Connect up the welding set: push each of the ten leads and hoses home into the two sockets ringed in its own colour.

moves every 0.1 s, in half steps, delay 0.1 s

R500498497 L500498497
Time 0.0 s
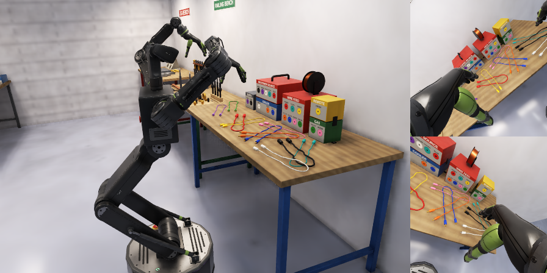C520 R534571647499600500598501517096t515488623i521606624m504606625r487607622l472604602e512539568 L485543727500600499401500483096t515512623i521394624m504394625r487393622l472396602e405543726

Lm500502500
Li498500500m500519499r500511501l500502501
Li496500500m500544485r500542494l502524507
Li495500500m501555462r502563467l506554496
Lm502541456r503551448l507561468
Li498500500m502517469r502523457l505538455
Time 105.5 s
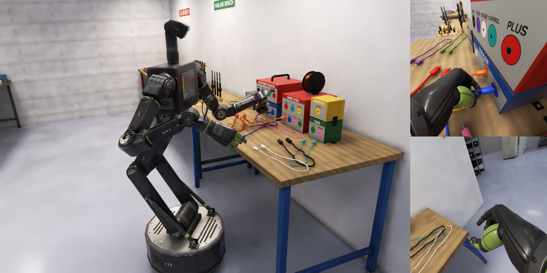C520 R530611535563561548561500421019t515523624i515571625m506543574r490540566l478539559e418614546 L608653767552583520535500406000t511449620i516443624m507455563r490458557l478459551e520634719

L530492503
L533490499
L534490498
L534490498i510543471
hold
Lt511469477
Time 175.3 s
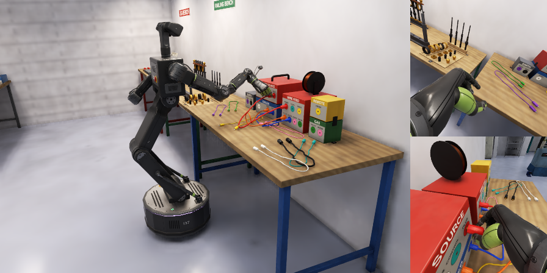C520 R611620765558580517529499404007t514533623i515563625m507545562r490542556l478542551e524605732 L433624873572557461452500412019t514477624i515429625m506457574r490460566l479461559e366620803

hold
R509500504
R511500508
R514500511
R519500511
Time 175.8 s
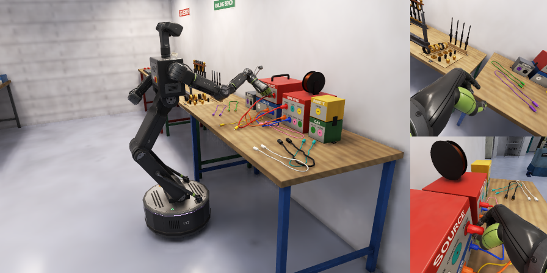C520 R612620766558580517529499404006t514533623i515563625m507545562r490543556l478542551e524604732 L433624873572557461452500412019t514477624i515429625m506457574r490460566l479461559e366620803

hold
R513500510
hold
hold
R506498505
R503498502
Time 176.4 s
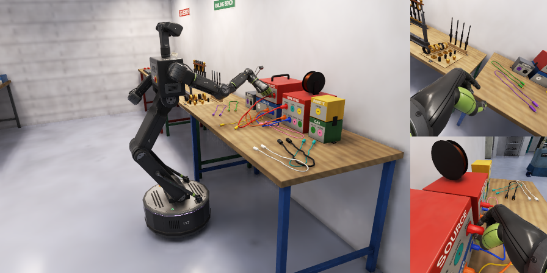C520 R613620766558580516529499404006t514534623i515564625m507545562r490543556l478542551e524603733 L433624873572557461452500412019t514477624i515429625m506457574r490460566l479461559e366620803

R500498500
R498498499t506528488i506469486
R498498499t502510497i502489497
Rt499499500i500501500
Rt499497500i500503500
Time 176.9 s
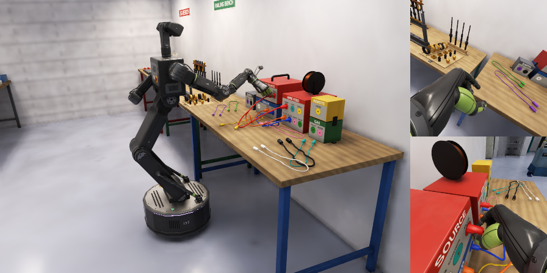C520 R612620766558580517529499404007t515533624i515564625m507545562r490543556l478542551e524604732 L433624874572557461452500412019t514477624i515429625m506457574r490460566l479461559e366620803

Rt500495500i500504500
R500498497t500488500i500510500m500499505r500498503l500498504
Rt500490501i500510500m500498507r500497504l500499503
Ri500504500m499499508r500499505l501498506
R498498496i500499500m499500506r500499503l500500503
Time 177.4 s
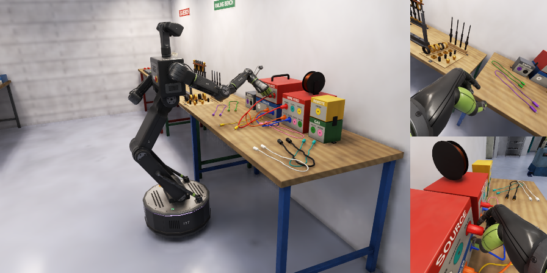C520 R612620766558580518530499405023t514522624i515575626m507544567r490541559l478541553e524604732 L433624874572557461452500412019t514477624i515429625m506457574r490460566l479461559e366620803

R490490493t501500500i500497500m500500505l500500503
R477478488m500500502r500500502l500500502
R453462480m500500502r500500502
R433454470502498501500r500500502e494528458
R432462444503484500500r500500502l501500501
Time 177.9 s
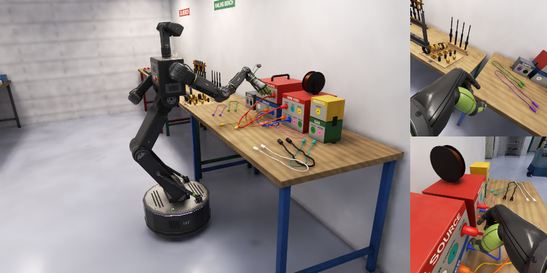C520 R607615764558580518530499405024t515520624i515573626m506543573r490541563l478540558e523607729 L433624874572557461452500412019t514477624i515429625m506457574r490460566l479461559e366620803

R442478420503466500500i500499500r500500503l501499501
R459490405501454498500t501510498i501489498m500500499r500500501
R471494401501448498500t500503500i500497500m500501500r500500501
R476496401501446498500t501515497i502486497m500500499r500500499l500500499e459520357
R480496403501446498500t499497501i499503501m500500501r500500501l500500501e451506357
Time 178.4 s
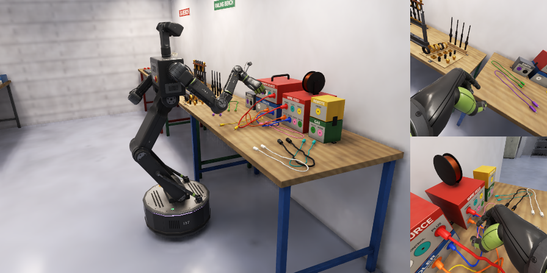C520 R593610745550579536558500419015t516526623i516567625m506544574r490540565l479539559e517619700 L433624873572557461452500412019t514477624i515429625m506457574r490460566l479461559e366620803

R481496404503444500500l500500501e442494363
R483496405503444500500
R483498405503444500500
R482500407503444500500
R482498407504444501500
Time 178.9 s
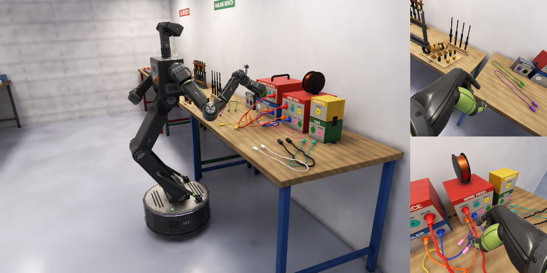C520 R586609720526578557591500459018t515523624i515570626m506544574r490540566l479539560e502617665 L433624873572557461452500412019t514477624i515429625m506457574r490460566l479461559e366620803

R482498410504444501500
R483498413504444501500e479472465
R483500415503444500500e499476482
R483500418503444500500
R484500421503446500500
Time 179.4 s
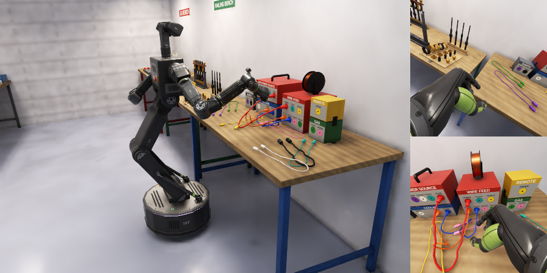C520 R580608695494576565600501509019t515523624i515570626m506544574r490540566l479539560e493608650 L433624873572557461452500412019t514477624i515429625m506457574r490460566l479461559e366620803

R487498433502454501500
R488500449502462501500
R492500467502474501500
R496498482500484500500
R498498493
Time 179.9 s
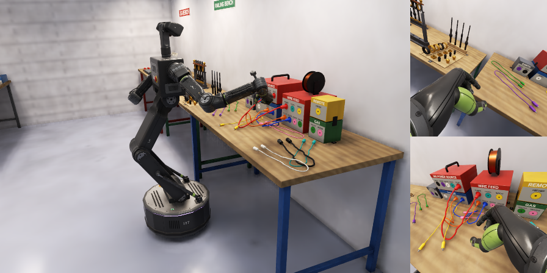C520 R576608678469574560589500545019t515523624i515570626m506544574r490540566l479539560e501599649 L433624873572557461452500412019t514477624i515429625m506457574r490460566l479461559e366620803

hold
hold
hold
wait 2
R501498506
R502498507
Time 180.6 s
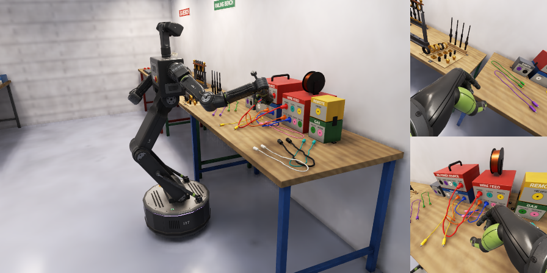C520 R576608676468574559588500548019t515523624i515570626m506544574r490540566l479539560e502598649 L433624873572557461452500412019t514477624i515429625m506457574r490460566l479461559e366620803

hold
hold
hold
B499497500
B497488500
R500500500 B494475500
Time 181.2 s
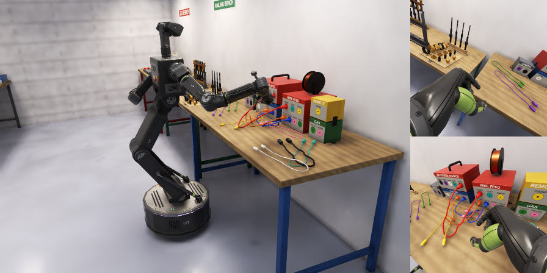C520 R576608677468574558588500548019t515523624i515570626m506544574r490540566l479539560e502598649 L433624873572557461452500412019t514477624i515429625m506457574r490460566l479461559e366620802

B491464500
B488455501
B487449501
B486446500
B486447500
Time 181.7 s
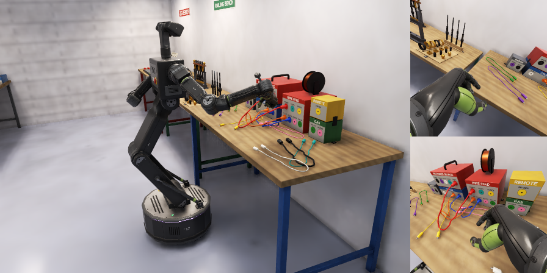C520 R578608656468574559588500548019t515523624i515570626m506544574r490540566l479539560e504598629 L435624852572558461452500412019t514477624i515429625m506457574r490460566l479461559e368620781

B487450501
B489456501
B491464500
B494474500
B497486500
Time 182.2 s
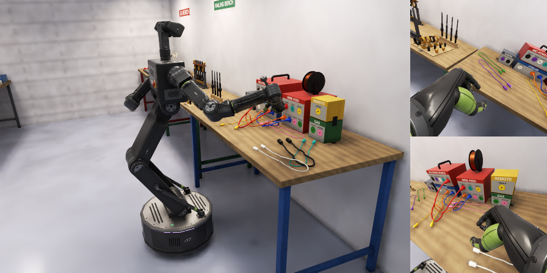C520 R580608629468574559588500548019t515523624i515570626m506544574r490540566l479539560e507598602 L437624825572558461453500412019t514477624i515429625m506457574r490460566l479461559e370620756

hold
hold
hold
hold
hold
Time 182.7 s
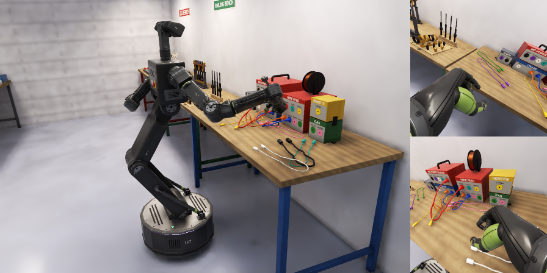C520 R581608628467575558588500548019t515523624i515570626m506544574r490540566l479539560e507598599 L437625824572557461453500412019t514477624i515429625m506457574r490460566l479461559e371620752

hold
hold
hold
hold
R494512501
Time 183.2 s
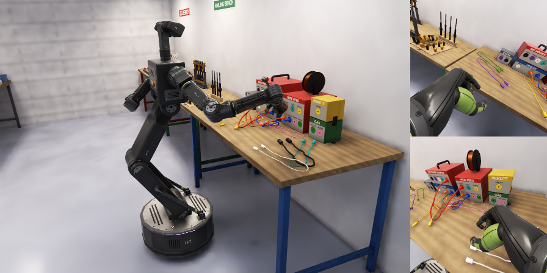C520 R581608626467574559588500548019t515523624i515570626m506544574r490540566l479539560e507598599 L437624822572558461453500412019t514477624i515429625m506457574r490460566l479461559e371620752

R490530497
R480556493
R470580490
R463598490
R460604490
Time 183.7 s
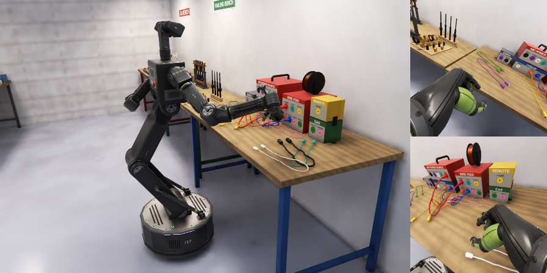C520 R577620625467574559588500548019t515523624i515570626m506544574r490540566l479539560e501603598 L437624822572557461452500412019t514477624i515429625m506457574r490460566l479461559e371620752

R463608493
R470604497
R478590506
R489572512
R493548512
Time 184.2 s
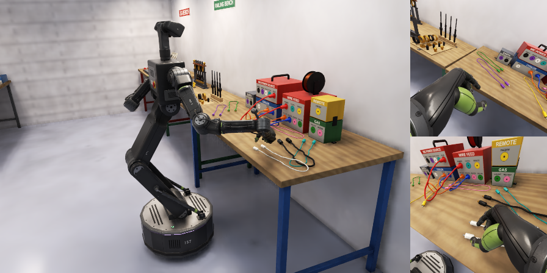C520 R568648623468574559588500548019t515523624i515570626m506544574r490540566l479539560e492614601 L437624822572557461453500412019t514477624i515429625m506457574r490460566l479461559e371620752

R498528509
R499512504
hold
hold
hold
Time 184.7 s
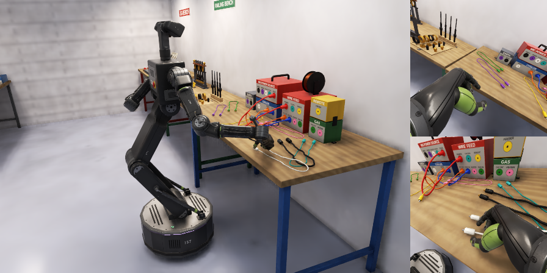C520 R567655625468574558588500548019t515523624i515570626m506544574r490540566l479539560e491617603 L437624822572557461453500412019t514477624i515429625m506457574r490460566l479461559e371620752

R502500504t501506499i501495499r500500499l500500499
R501502508t502516496i502485496m500500497r500500498l500500498
R500504513500498500500t501508499i501492499m500500499r500500499l500500499
R499504512t501515496i502485496m500500497r500500498l500500498
R499502512500498500500t499493502i499508502m500500502r500500501l500500501
R500504513500498500500t499491502i498509502
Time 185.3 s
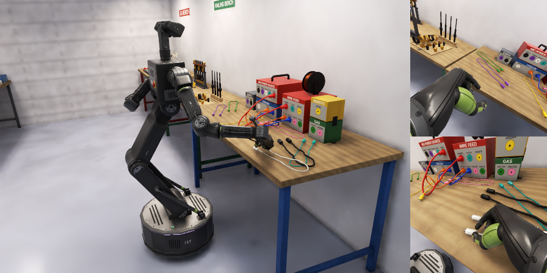C520 R567656627467574558587500549000t516538621i517555623m506544572r490540564l478539558e491618604 L437624822572557461453500412019t514477624i515429625m506457574r490460566l479461559e371620752

R500504513500498500500m500500502
R499504512500498500500
R499504512500498500500
R499506512500498500500
R500506510500498500500
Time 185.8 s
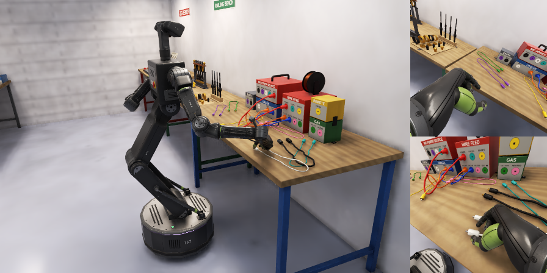C520 R566658629466574558586500551013t515527624i515566625m506544574r490540566l478539560e491619605 L437624822572557461453500412019t514477624i515429625m506457574r490460566l479461559e371620752

R501508508
R500510507
R499510504
R500510503
R500510503
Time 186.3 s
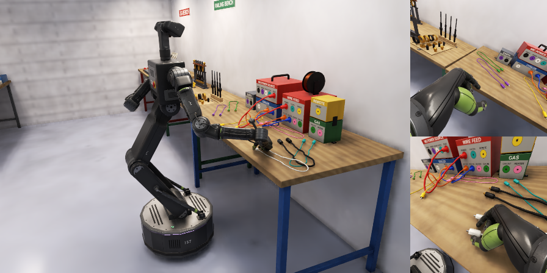C520 R566661631466574557586500552014t515526624i515566625m506544574r490540566l478539560e491620606 L437624822572557461453500412019t514477624i515429625m506457574r490460566l479461559e371620752

R500510503
R499510502
R499512502
R500498503
Ri499502500
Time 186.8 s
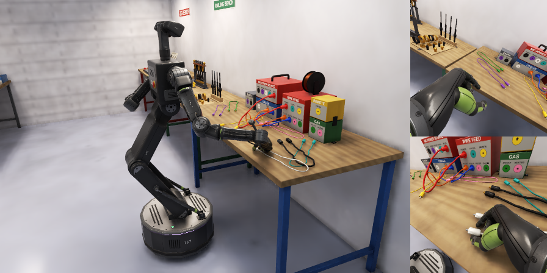C520 R566662631466574558586499551013t516526624i516566625m506544574r490540566l478539560e492620607 L437624823572557461453500412019t514477624i515429625m506457574r490460566l479461559e371620752

hold
Ri500501500
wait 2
Rt500504500i500496500
hold
Rt500504500i500496500
Rt499504500i500496500
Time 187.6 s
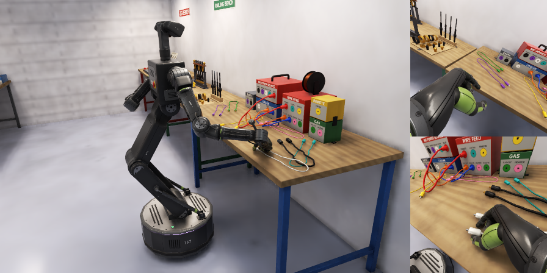C520 R566662631466574557586500552010t515529624i515564625m506543574r490540566l478539560e491620607 L437624822572557461453500412019t514477624i515429625m506457574r490460566l479461559e371620752

Ri500496500
Rt500504500i501495500
R500500500t500504499i501495499
Rt501516495i502485494m500500498r500500498l501500498
Rt502525490i504476489m500500497r500500497
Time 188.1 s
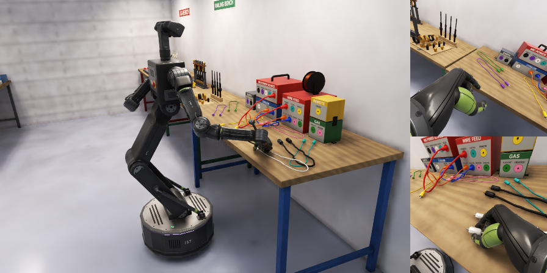C520 R566662631466574557586500552005t515532625i516561626m506543574r490540566l478539560e491620607 L437624822572557461453500412019t514477624i515429625m506457574r490460566l479461559e371620752

Rt501517494i503484494m500500497l501501497
Rt501515495i502486495m500500497r500500497
Rm500500497r500500497l500500498
Rm500500497l500500498
Rm500500497r500500497l500500498
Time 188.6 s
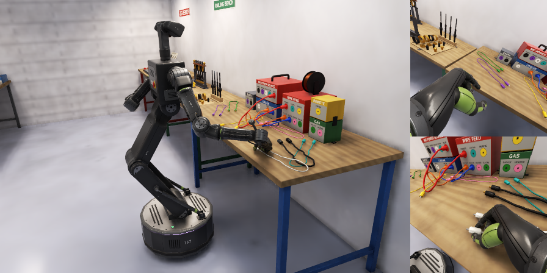C520 R566662631466574557586500552003t515533624i516560625m506544570r490540562l479540556e491620607 L437624822572557461453500412019t514477624i515429625m506457574r490460566l479461559e371620752

hold
R500490503m500500497r500501497l500501498
R502476501
R503456500498506499500t502515495m500500497l500501498
R504432501498520499500r499501499l500501498
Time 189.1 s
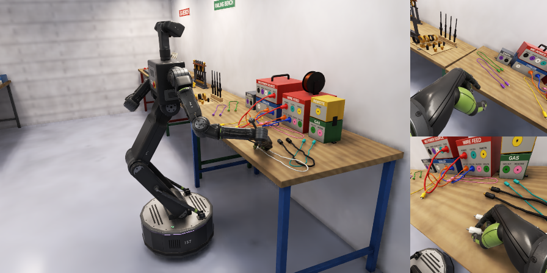C520 R566659631466574557586500551004t515533624i516560625m507544565r491541558l479541553e491620606 L437624822572557461453500412019t514477624i515429625m506457574r490460566l479461559e371620752

R506422502498536499500
R508426503497552500500m500501499r499501499
R508432503497564500500m500501499r500501499
R509436504497568500500t502516494i503484494
R511440506497568500500r500501499
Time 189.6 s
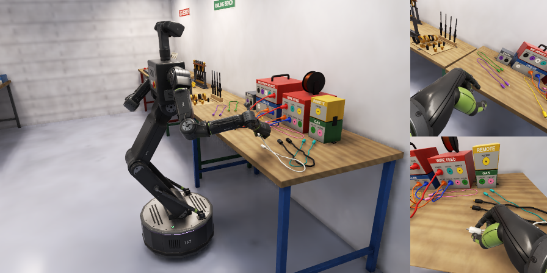C520 R568640632493576564599500510004t515533624i516560625m507545563r490542556l478542551e476620601 L437624822572557461453500412019t514477624i515429625m506457574r490460566l479461559e371620752

R511442508497568500500t502520493i503480492e465518514
R512444511498566499500t503523491i504477490e485524524
R512444511499568502500t503527489i505474488e507524528
R514444511499568502500t504530486i506471485
R514444511499568502500t505533484i507468483
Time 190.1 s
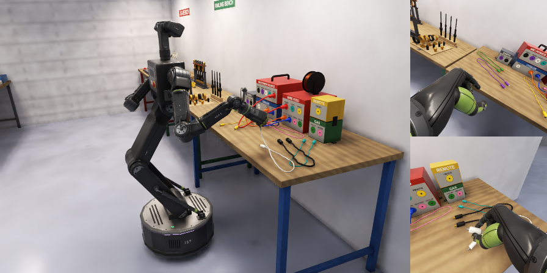C520 R572625634532577555586500450003t515534624i516559625m507545563r490543556l478542551e469625605 L437624822572557461453500412019t514477624i515429625m506457574r490460566l479461559e370620752

R514446511498568503500
R513448512498566503500
R513452512498560503500
R512458511499550502500
R510468507499536502500
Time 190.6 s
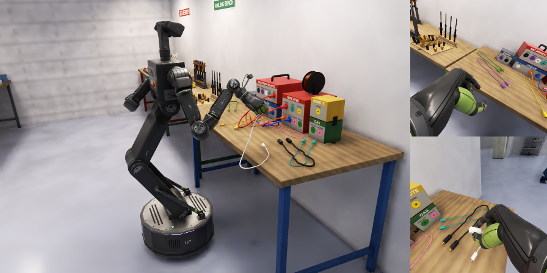C520 R576611635556578527544500410003t515535624i516559625m507545563r490543556l478542551e489627614 L437624823572557461453500412019t514477624i515429625m506457574r490460566l479461559e371620752

R506480505499524502500t504529487i506471485
R503490502499512502500t503521491i504478490m500501499r500501499
Rt502513496i502485495l500501499
Ri501485494m500500499
hold
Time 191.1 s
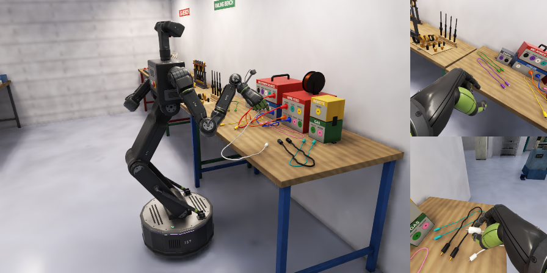C520 R577607635559579518529500404004t515534624i517560625m507546562r490543555l478542550e499625618 L437624823572557461453500412019t514477624i515429625m506457574r490460566l479461559e371620752

Rt503515495l500500501
Ri502487495m500500501r500500501
hold
R503500500
hold
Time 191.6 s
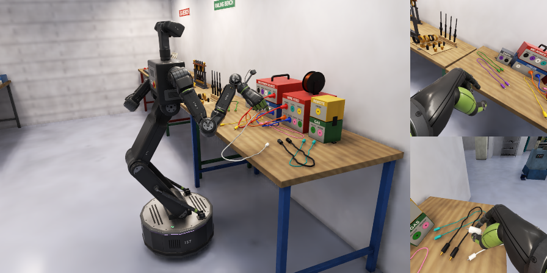C520 R577607635559579518529500404005t516533624i516559625m507545562r490543556l478543551e499625618 L437624823572557461453500412019t514477624i515429625m506457574r490460566l479461559e371620752

R503500500
hold
hold
hold
hold
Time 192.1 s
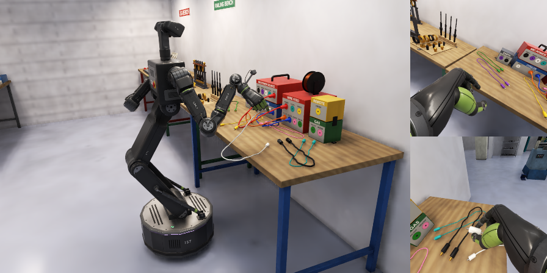C520 R577608635559579518529500404005t516533624i516559625m507545563r490543556l478543551e499625618 L437624823572557461453500412019t514477624i515429625m506457574r490460566l479461559e370620752

B500501501
B501506505
B503516511
B506526518
B507535525
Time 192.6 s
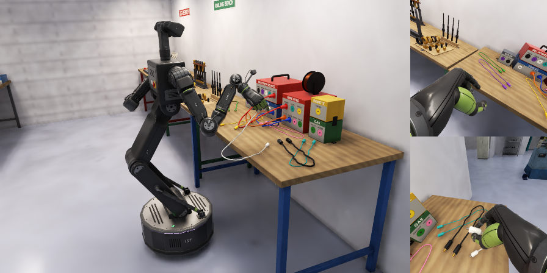C520 R578608641558579520531500405004t516533624i516559625m507545563r490543556l478543551e500625622 L434623826573558463455500411019t514477624i515429625m506457574r490460566l479461559e369620754

B509544531
B510551536
B510556540
B510560544
R498498499500502500500 B511563545
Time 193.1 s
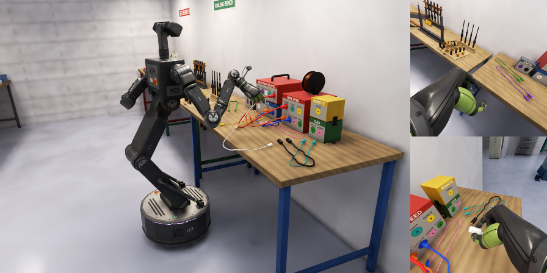C520 R580608688555579527544500410005t516533624i516559625m507545563r490543556l478543551e505625655 L413624852577558473467500406019t514477624i515429625m506457574r490460566l479461559e359620770

R499498502 B512564546
B511563545
B511561544
B510557541
B510551537
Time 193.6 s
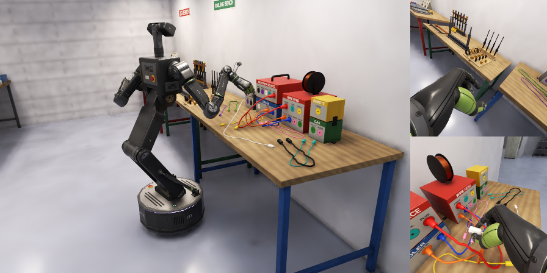C520 R574608747550579535558500418005t516533624i516559625m507545563r490543556l478543551e506625702 L381624880581557486483500401019t514477624i515429625m506457574r490460566l479461559e342620790

B508545533
B507537527
B506528521
B504519514
B502509507
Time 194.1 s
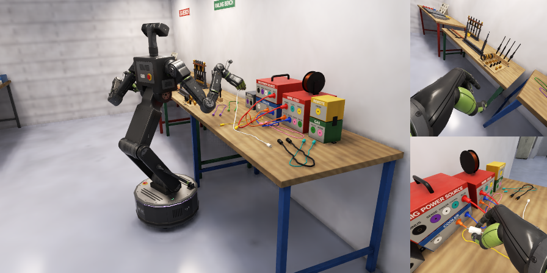C520 R565607782547579540566500425004t516533624i516559625m507545563r490543556l478543551e501625732 L359624894582557494493500400019t514477624i515429625m506457574r490460566l479461559e329620801

hold
Rt501515495
hold
hold
hold
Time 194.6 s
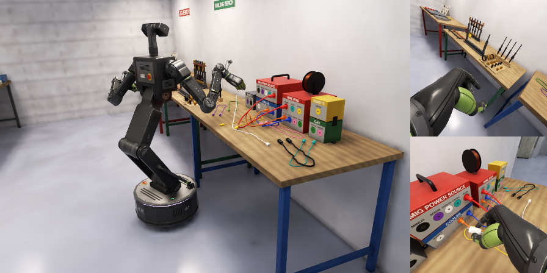C520 R565608783546579541566500425004t516533624i516559625m507545563r490543556l478543551e501625735 L359624894582558495494500400019t514477624i515429625m506457574r490460566l479461559e328620802

hold
hold
hold
R504510508500504500500
R507524518500508500500
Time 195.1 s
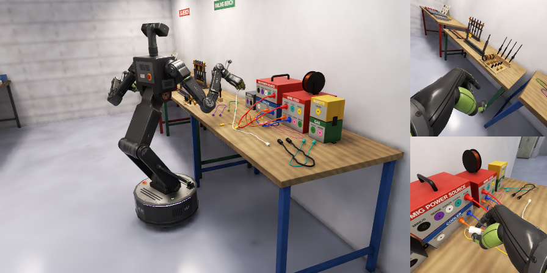C520 R564608784546579541566500425004t515533624i516559625m507545563r490543556l478543551e501625736 L358624894582557495494500400019t514477624i515429625m506457574r490460566l479461559e328620802

R511546536500512500500
R516568549500518500500
R520582557500524500500
R521588563498526499500e489518562
R522590564497526500500t502517494i503484494l501499500e491514566
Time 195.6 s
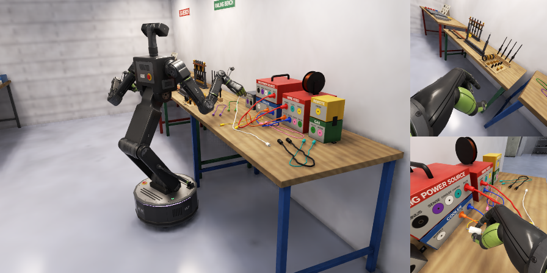C520 R569624795552579533553500415004t515533624i516559625m507545563r490543556l478543551e498629745 L358624894582557495494500400019t514477624i515429625m506457574r490460566l479461559e328620802

R525588561500524500500e491510573
R530584560500522500500t502520492i503481492e493502574
R538578556500518500500t503523491i504477490e502494571
R546558542500510500500t503526489i505474488e513486557
R551536525t504529487i506471486
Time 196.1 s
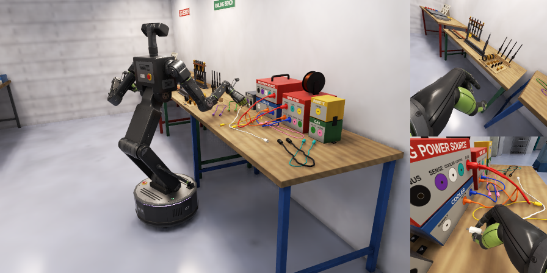C520 R578647810558579521535500406004t515534624i516559625m507545563r490543556l478542551e496631764 L358624895582557495494500400019t514477624i515429625m506457574r490460566l479461559e328620802

R542516514t505532484i507468483
R527504507
R513498502t504529487i506471485
Rt503521492i504478490m500500499r499500499l500501499
Rt502513496i503485495
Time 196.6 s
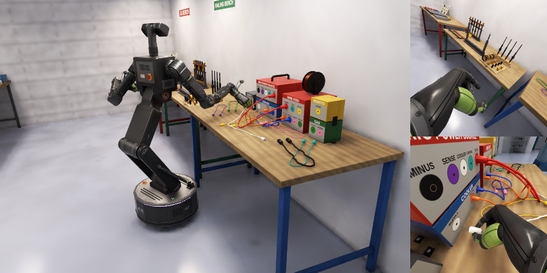C520 R586651813558579521534500406003t515535623i516559625m507545563r490543556l478542551e500627771 L358624895582557495494500400019t514477624i515429625m506457574r490460566l479461559e328620802

hold
hold
Rt504514495i500485494m500500501
hold
hold
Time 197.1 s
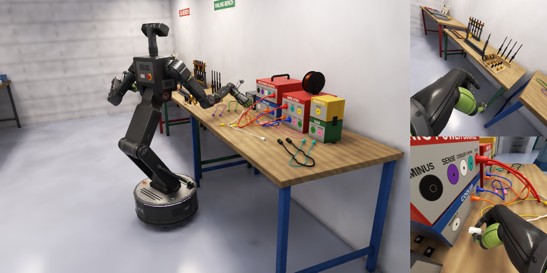C520 R586651813558579521534500406004t515533624i516559625m507545562r489543555l478543550e500627771 L358624895582557495494500400019t514477624i515429625m506457574r490460566l479461559e328620802

R500498497
hold
hold
hold
R508500503500502500500
R516500505501502498500
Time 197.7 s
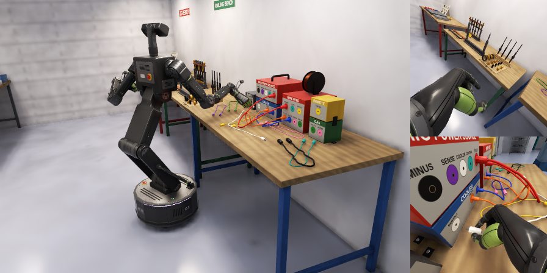C520 R586650813558579521534500406004t516533624i516559625m507545563r489543555l478543550e500627770 L358624895582557495494500400019t514477624i515429625m506457574r490460566l479461559e328620802

R527500507501502498500
R532500507501504498500
R527498507
R516500505
R508500503
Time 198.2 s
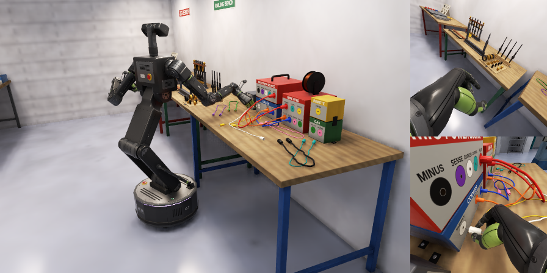C520 R592651814559578520532500405004t516533624i516559625m507545563r489543555l478543550e503623775 L358624895582557495494500400019t514477624i515429625m506457574r490460566l479461559e328620802

R502498501
hold
hold
R501500498
R502498497501498498500
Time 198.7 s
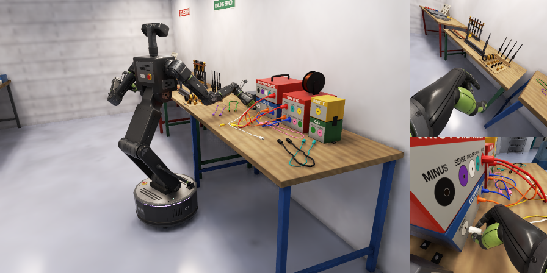C520 R593651815559578520532500405004t516533624i516559625m507545563r489543555l478543550e503623776 L358624895582557495494500400019t514477624i515429625m506457574r490460566l479461559e328620802

R504498498
R504498501
R506498502
R506498502
hold
